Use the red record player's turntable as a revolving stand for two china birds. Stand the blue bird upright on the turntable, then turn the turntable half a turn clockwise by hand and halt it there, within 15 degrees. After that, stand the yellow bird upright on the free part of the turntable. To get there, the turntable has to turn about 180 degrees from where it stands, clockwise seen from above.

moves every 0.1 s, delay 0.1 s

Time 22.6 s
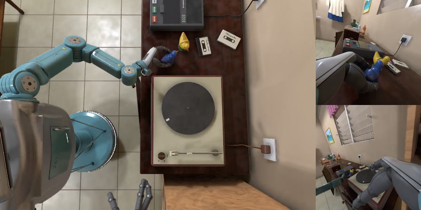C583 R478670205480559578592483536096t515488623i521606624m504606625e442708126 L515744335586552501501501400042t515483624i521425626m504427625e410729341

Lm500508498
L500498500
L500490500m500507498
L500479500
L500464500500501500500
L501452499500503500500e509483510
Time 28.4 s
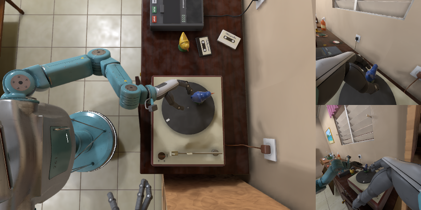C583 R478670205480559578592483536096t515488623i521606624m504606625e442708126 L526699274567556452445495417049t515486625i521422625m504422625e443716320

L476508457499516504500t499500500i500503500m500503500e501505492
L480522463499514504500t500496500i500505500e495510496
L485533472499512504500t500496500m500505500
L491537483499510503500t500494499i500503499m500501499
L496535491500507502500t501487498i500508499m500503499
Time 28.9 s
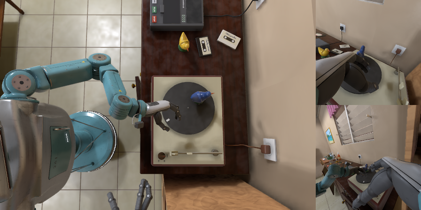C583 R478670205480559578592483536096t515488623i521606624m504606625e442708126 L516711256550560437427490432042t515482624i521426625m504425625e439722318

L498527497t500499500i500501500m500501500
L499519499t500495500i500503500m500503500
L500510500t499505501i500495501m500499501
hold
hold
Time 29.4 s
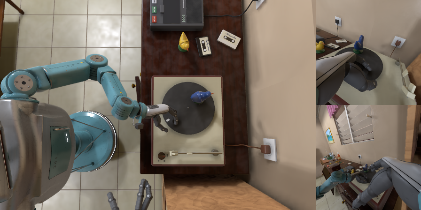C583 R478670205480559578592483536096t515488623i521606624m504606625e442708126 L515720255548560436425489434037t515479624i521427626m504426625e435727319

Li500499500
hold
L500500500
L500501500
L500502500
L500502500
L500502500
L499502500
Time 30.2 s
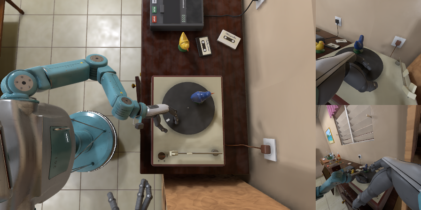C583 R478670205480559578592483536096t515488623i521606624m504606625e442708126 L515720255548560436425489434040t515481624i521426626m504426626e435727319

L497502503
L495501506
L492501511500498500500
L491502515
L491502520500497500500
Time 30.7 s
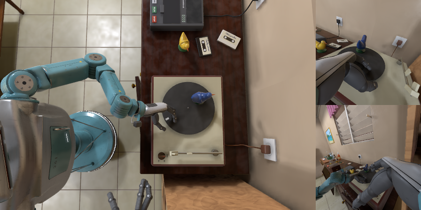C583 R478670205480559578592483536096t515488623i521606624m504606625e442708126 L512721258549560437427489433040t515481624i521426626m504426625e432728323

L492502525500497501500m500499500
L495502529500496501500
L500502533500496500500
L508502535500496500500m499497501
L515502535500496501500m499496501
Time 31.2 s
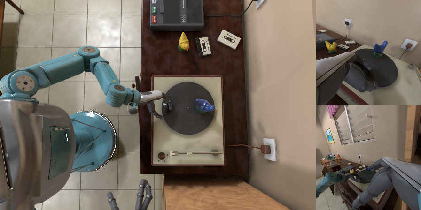C583 R478670205480559578592483536096t515488623i521606624m504606625e442708126 L510722273553560440431489429039t515481624i521426626m504428624e424727332

L523502532500495501500m499495502
L529503527500495500500
L534503520500495500500m500494502
L537503512499496500500
L538503504499496501500
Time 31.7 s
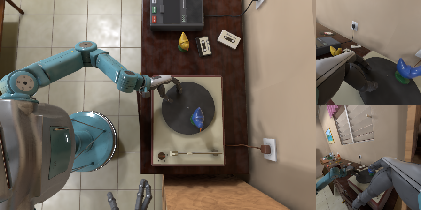C583 R478670205480559578592483536096t515488623i521606624m504606625e442708126 L524721288558560445437490423040t515481624i521426626m504425625e428724331

L537503498500496501500
L533503492500496500500
L529503489500496500500m499499501
L523503487500497501500
L518502487500497501500m498499501
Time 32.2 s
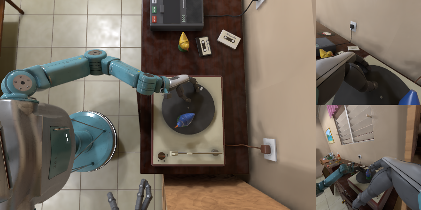C583 R478670205480559578592483536096t515488623i521606624m504606625e442708126 L542721286561560449442489419041t515481624i521426626m505424625e439721320

L513502489
L509503492m498499501
L504503495499499500500
hold
Lm499499500
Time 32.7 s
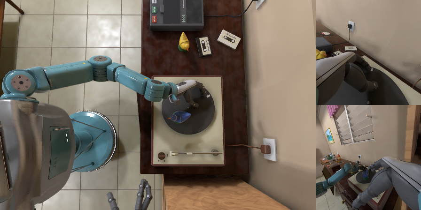C583 R478670205480559578592483536096t515488623i521606624m504606625e442708126 L546721282563560450445489417040t515481624i521426626m504425626e442720315

L501503499500500501500
hold
L500499500500500500500m500499500
L499493503500500501500
L497487509t500502500i500497500m500497500
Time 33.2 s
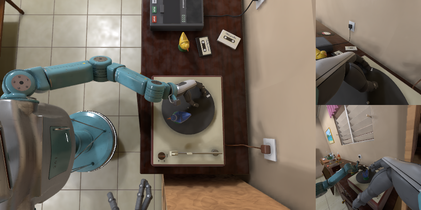C583 R478670205480559578592483536096t515488623i521606624m504606625e442708126 L546720283563560451445489417041t515481624i521426626m503425625e442719316

L491485523501501499500t500508500i500492500m500492500
L486488538502502498500t500513500i500487500m501488500
L483495548504503498500t500517500i500484500m501485500
L482500551506504497500e471499541
L481504551507505496500
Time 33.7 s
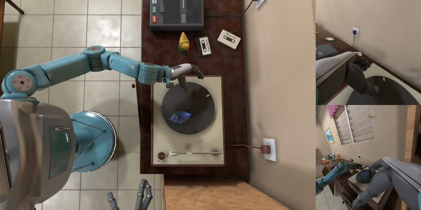C583 R478670205480559578592483536096t515488623i521606624m504606625e442708126 L539716303563561452441496419073t515497625i521409626m504409626e433719331

L481505551507505495500
L481506551508506495500m500499500
L481506551508506495500
L481506551508505495500e463485531
L481507551508505495500
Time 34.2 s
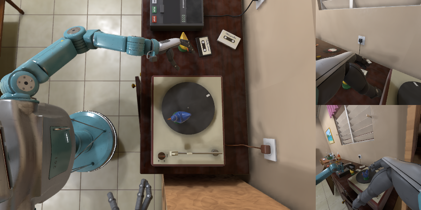C583 R478670205480559578592483536096t515488623i521606624m504606625e442708126 L529719331564562454434513426078t515500624i521407626m504407625e413715349

L482507551507505496500
L484509549506504496500
L488512543505503497500
L492515534503502498500
L498516522
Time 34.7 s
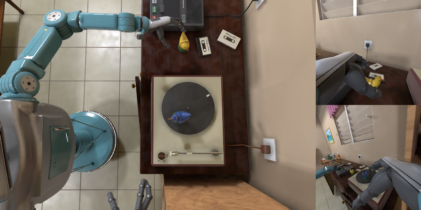C583 R478670205480559578592483536096t515488623i521606624m504606625e442708126 L521724355565562456430525433078t515500624i521407626m504407625e400706358

L502516510
L503509503
hold
hold
L507507497501501502500
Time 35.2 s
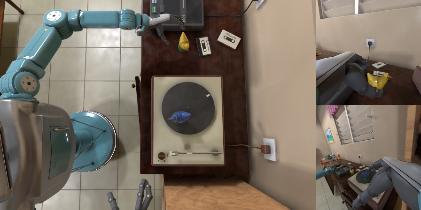C583 R478670205480559578592483536096t515488623i521606624m504606625e442708126 L522728358565563456430525433078t515500624i521407626m504407625e401706358

L514515494501502505500
L518520492500502508500
L519522491500502509500
L518523491
L515522492500501502500t500498500i500502500m500503500
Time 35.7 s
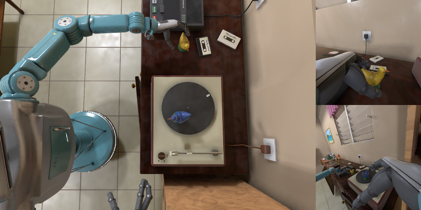C583 R478670205480559578592483536096t515488623i521606624m504606625e442708126 L530739353555570454425517436078t515500624i521407626m504407625e413711352

L510518494500500501500t500495500i500504500m500505500
L506512496
L503506498t500496500i500504500m500505500
Lt500496500i500504500m500505500
Lt500496500i500504500m500505500
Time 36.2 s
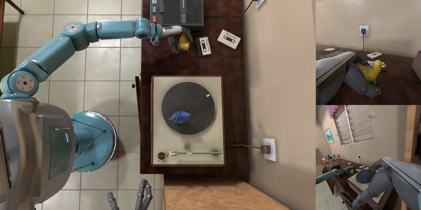C583 R478670205480559578592483536096t515488623i521606624m504606625e442708126 L533745351555570454425516436068t515495624i521412626m504413625e417713348

L500500501t500496500i500504500m500505500
Lt500496500i500504500m500505500
L500500500t500496500i500504500m500505500
Lt500496500i500504500m500505500
Lt500496500i500505500m500505500
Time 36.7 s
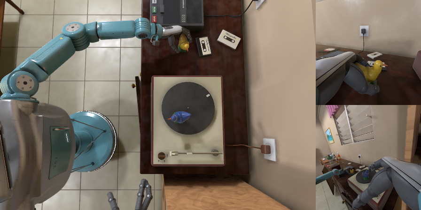C583 R478670205480559578592483536096t515488623i521606624m504606625e442708126 L533745351555570454425517436054t515489624i521418626m504421626e417713348

Lt500496500i500505500m500505500
Lt500496500i500505500m500506500
Lt500496500i500506500m500506500
Lt500496500i500506500m500506500
Lt500501500i500506500m500501500
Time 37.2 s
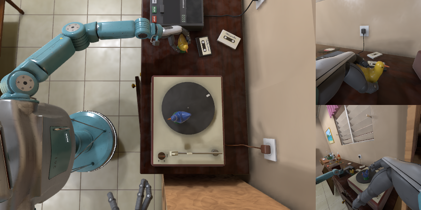C583 R478670205480559578592483536096t515488623i521606624m504606625e442708126 L533745351555570454425517436043t515485625i521426626m504428626e417713348

Lt500496499i500503499m500501499
Lt501488498i500506498m500503498
Lt502480497i500509498m500506498
Lt502480497i499511498
Lt501480497i499512498m500507499
L500498500m500508498
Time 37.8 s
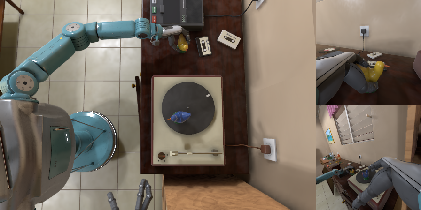C583 R478670205480559578592483536096t515488623i521606624m504606625e442708126 L533745351555570454425517436040t515483624i521427625m504429625e417713348

L500491500
L501481500
L501467499
L501457496500499500500
L502452489500498500500e502484506
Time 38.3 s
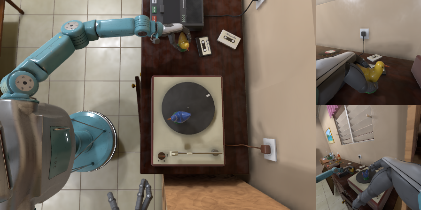C583 R478670205480559578592483536096t515488623i521606624m504606625e442708126 L534735351555570455425517435040t515483624i521427625m504429625e417709350

L504454479500497500500e506487503
L506462468500497500500
L508472459500497500500
L509481453500496500500
L510489450500496500500
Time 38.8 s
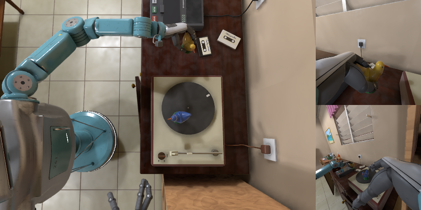C583 R478670205480559578592483536096t515488623i521606624m504606625e442708126 L537715336557570458429517431040t515483624i521427625m504429625e423707348

L510494448500496500500
L510496448500497500500
L510496448500497499500e524505473
L510497448500497500500e524503471
L509498450500497500500e524503469
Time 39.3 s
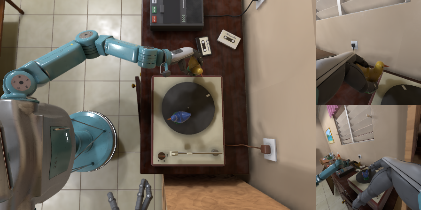C583 R478670205480559578592483536096t515488623i521606624m504606625e442708126 L542712308560570462434517426040t515483624i521428625m504429625e436711334

L509500453500497500500e521503469
L508502459
L506504466500499500500
L504508478
L502510488
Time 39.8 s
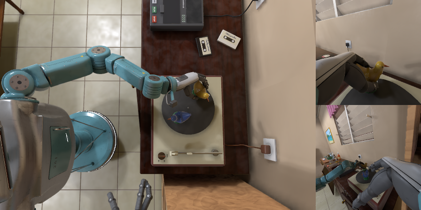C583 R478670205480559578592483536096t515488623i521606624m504606625e442708126 L546713286562570465437517424040t515483624i521428625m504429625e444713320

L501507495
hold
hold
hold
L499501500
L499503500
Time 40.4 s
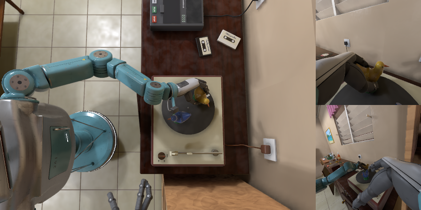C583 R478670205480559578592483536096t515488623i521606624m504606625e442708126 L547715284562570465437517424040t515483624i521428625m504429625e444714319

L500505500
L500506500
L500506500
L500505500
L500506500
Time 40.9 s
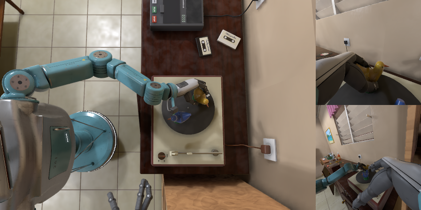C583 R478670205480559578592483536096t515488623i521606624m504606625e442708126 L547718284562570464437517424040t515483624i521428625m504429625e443715319

L500500500
hold
hold
L500500500
hold
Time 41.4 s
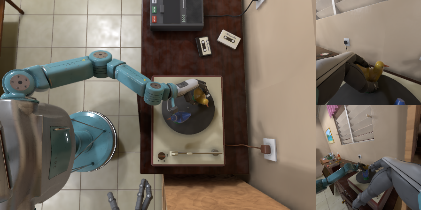C583 R478670205480559578592483536096t515488623i521606624m504606625e442708126 L547717284562570465437517424040t515483624i521428625m504429625e443715319

hold
Lt500484497i500510498m500506498
L499500501t500493499i500504499m500503499
Lt500501500i500499500m500499500
Lm500499500
Lt500501500i500498500m500498500
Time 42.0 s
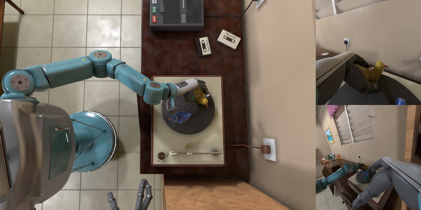C583 R478670205480559578592483536096t515488623i521606624m504606625e442708126 L547718284562570465437517424044t515485624i521425625m504427625e443715319

Lt500502500i500498500m500498500
Lt500504500i500495500m500495500
Lt501509500i500490500m500488500
Lt500513500i500485500m500484500
Lt500509500
Lt500504500
L500499500i500498500
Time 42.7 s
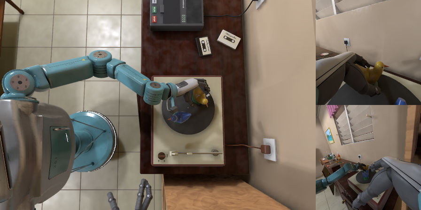C583 R478670205480559578592483536096t515488623i521606624m504606625e442708126 L547717284562570465437517424072t515497625i521410626m504411626e443715319

L496494502
L490488505
L484479509
L479471512t500502500i500498500m500497500
L475465509t500508500i500492500m500492500
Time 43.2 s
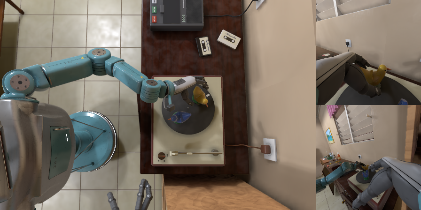C583 R478670205480559578592483536096t515488623i521606624m504606625e442708126 L542711287562570465437517424073t515497625i521409626m504410625e441713324

L473464503t500513499i500487499m500487500e499488513
L473469499t500513499i500488499m500487500e500488510
L474475498i500493499e500491507
L477481497e500493505
L482485498
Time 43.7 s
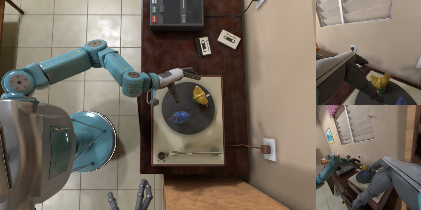C583 R478670205480559578592483536096t515488623i521606624m504606625e442708126 L527694288562570465437517424096t515512623i522395624m504395626e441709329

L490491499
hold
L500500500
hold
hold
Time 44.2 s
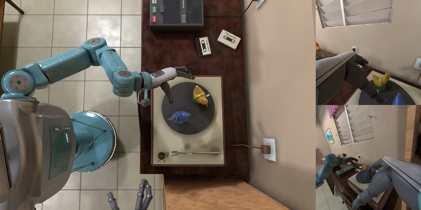C583 R478670205480559578592483536096t515488623i521606624m504606625e442708126 L524691288562570465437517424096t515512623i522395624m504394626e441708330

hold
hold
hold
hold
hold
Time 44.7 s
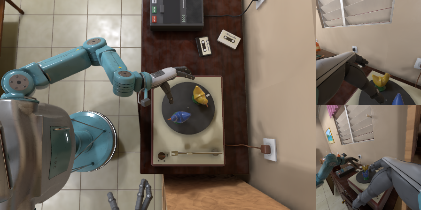C583 R478670205480559578592483536096t515488623i521606624m504606625e442708126 L524691288562570465437517424096t515512623i522395624m504394626e441708330

done
